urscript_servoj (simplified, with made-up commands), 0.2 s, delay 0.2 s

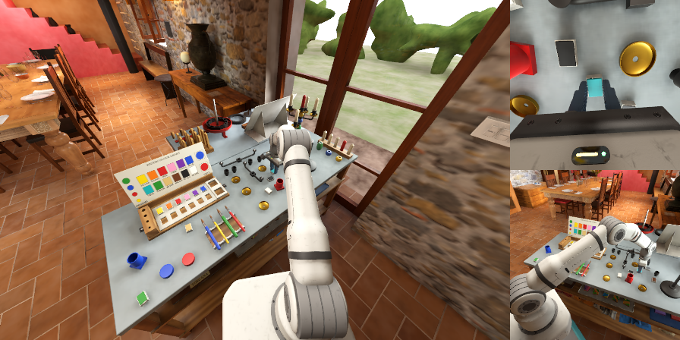R joints 7 62 64 0 54 55, 747 -91 22, 0 -1 -100, 88 47 0, 25. Torso joints 448. Base. Camera 6 138 745, 72 -11 -68, -15 -99 0
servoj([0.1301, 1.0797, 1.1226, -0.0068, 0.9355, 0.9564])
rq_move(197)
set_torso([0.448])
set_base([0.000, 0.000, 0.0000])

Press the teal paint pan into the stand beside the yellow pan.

servoj([0.1218, 1.0177, 1.1434, -0.0068, 0.9777, 0.9427])
rq_move(255)
set_base([0.000, 0.000, -0.0001])
